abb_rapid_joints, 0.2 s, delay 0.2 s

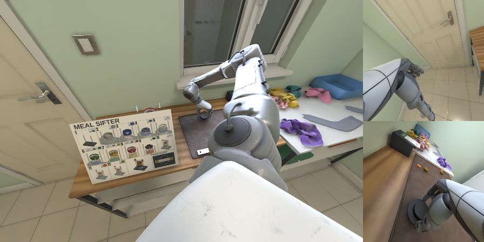R joints 56 91 -93 80 -95 83 -31, 377 -671 31, 0 0 -100, -82 -57 0, 40, tips 12 12 134, 16 90 136, 6 47 80, -11 43 71. L joints 14 81 20 132 80 -94 42, 490 448 372, 0 0 -100, -100 0 0, 104, tips 9 10 133, 25 -112 135, 6 -113 135, -11 -113 131. Torso joints 705. Base. Head -51 45. Camera 104 -64 626, 44 -55 -71, -78 -62 0
T_ROB_R: MoveAbsJ [55.5,90.6,-93.2,79.9,-95.2,82.9,-31.0], vmax, fine, tool0;
T_ROB_R: g_MoveTo 40.0;
T_ROB_R: Set_thumb [12.2,11.9,134.0];
T_ROB_R: Set_index [16.4,89.5,135.5];
T_ROB_R: Set_middle [6.2,46.8,79.9];
T_ROB_R: Set_ring [-10.7,43.2,71.4];
T_ROB_L: MoveAbsJ [14.3,81.2,20.0,132.2,79.9,-94.1,42.3], vmax, fine, tool0;
T_ROB_L: g_MoveTo 103.7;
T_ROB_L: Set_thumb [8.8,9.9,133.1];
T_ROB_L: Set_index [24.9,-112.5,134.8];
T_ROB_L: Set_middle [6.5,-112.6,135.3];
T_ROB_L: Set_ring [-11.4,-113.3,131.3];
Set_torso [704.7];
Set_base [0.0,0.0,0.0];
Set_head [-51.5,45.1];

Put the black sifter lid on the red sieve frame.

T_ROB_R: MoveAbsJ [55.5,90.7,-93.2,79.9,-95.3,82.8,-30.9], vmax, fine, tool0;
T_ROB_R: g_MoveTo 33.4;
T_ROB_R: Set_thumb [13.2,15.9,134.0];
T_ROB_R: Set_index [16.4,83.6,135.5];
T_ROB_R: Set_middle [6.7,46.5,79.2];
T_ROB_R: Set_ring [-10.7,43.2,71.5];
Set_base [0.0,0.1,0.0];
Set_head [-51.3,45.0];
